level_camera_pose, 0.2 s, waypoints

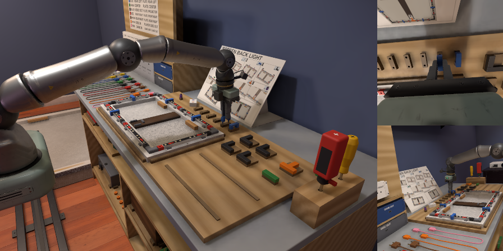R 150 435 992, 9 99 6, 53 0 -85, 13. Camera 502, 0 44 90, 100 0 0
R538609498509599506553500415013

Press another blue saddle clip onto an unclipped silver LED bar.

R533601497509599506553500415000
